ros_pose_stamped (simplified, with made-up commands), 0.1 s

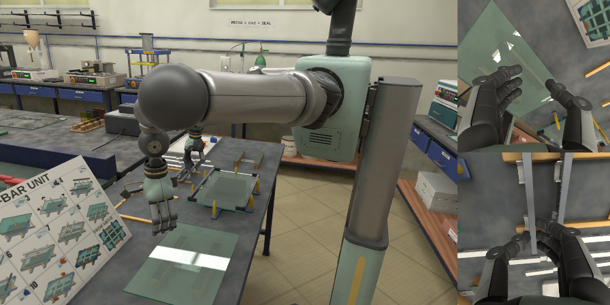R 644 -167 900, 6 1 -100, 98 20 6, 5, tips 0 -13 145, 23 10 147, 0 10 146, -23 9 146. L 410 375 988, -1 0 -100, 83 -55 -1, 39, tips 0 29 145, 23 -28 147, 0 -27 146, -23 -28 146. Base. Camera -39 895 1456, 40 -84 -36, -90 -44 3
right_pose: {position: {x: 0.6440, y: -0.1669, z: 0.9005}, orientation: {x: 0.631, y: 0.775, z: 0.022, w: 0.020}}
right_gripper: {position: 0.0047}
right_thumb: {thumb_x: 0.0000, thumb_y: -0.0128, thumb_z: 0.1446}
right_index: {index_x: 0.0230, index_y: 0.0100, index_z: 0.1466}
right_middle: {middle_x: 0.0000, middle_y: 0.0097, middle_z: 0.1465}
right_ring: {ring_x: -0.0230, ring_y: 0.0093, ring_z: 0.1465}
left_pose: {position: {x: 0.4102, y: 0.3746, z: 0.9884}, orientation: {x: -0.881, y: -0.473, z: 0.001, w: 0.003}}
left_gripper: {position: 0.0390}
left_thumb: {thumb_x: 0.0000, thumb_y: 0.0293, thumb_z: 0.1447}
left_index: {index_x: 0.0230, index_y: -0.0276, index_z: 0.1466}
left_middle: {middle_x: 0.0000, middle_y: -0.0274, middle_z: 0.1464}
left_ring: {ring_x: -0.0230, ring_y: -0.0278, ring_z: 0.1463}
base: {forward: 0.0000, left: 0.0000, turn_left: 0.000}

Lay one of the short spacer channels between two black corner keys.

right_pose: {position: {x: 0.6364, y: -0.1680, z: 0.9256}, orientation: {x: 0.576, y: 0.817, z: 0.019, w: 0.023}}
right_gripper: {position: 0.0000}
right_thumb: {thumb_x: 0.0000, thumb_y: 0.0035, thumb_z: 0.1367}
right_index: {index_x: 0.0230, index_y: 0.0011, index_z: 0.1432}
right_middle: {middle_x: 0.0000, middle_y: 0.0009, middle_z: 0.1432}
right_ring: {ring_x: -0.0230, ring_y: 0.0006, ring_z: 0.1433}
left_pose: {position: {x: 0.4101, y: 0.3745, z: 0.9886}, orientation: {x: -0.881, y: -0.474, z: 0.001, w: 0.003}}
left_gripper: {position: 0.0398}
left_thumb: {thumb_x: 0.0000, thumb_y: 0.0301, thumb_z: 0.1449}
left_index: {index_x: 0.0230, index_y: -0.0286, index_z: 0.1469}
left_middle: {middle_x: 0.0000, middle_y: -0.0273, middle_z: 0.1466}
left_ring: {ring_x: -0.0230, ring_y: -0.0279, ring_z: 0.1457}
base: {forward: 0.0001, left: -0.0002, turn_left: 0.000}
